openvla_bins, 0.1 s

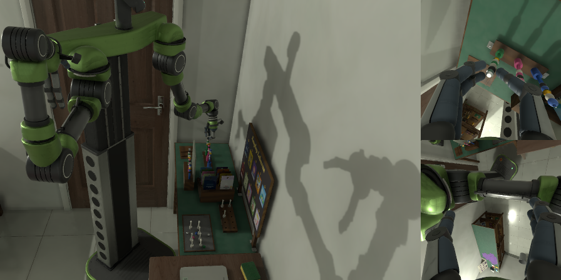R -434 -165 989, -7 50 86, 4 86 -50, 126, tips 0 -75 146, 12 74 147, -12 74 147. L -9 -26 2299, -20 66 72, 41 73 -55, 17, tips 0 18 145, 12 -16 147, -12 -17 147. Base. Camera 2165, 9 -82 -56

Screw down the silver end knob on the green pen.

128 128 128 128 128 128 255 128 128 128 128 128 128 128 128 128 129 127 129 132 93 104 35 128 128 128 128 128 128 128 128 128 128 128 128
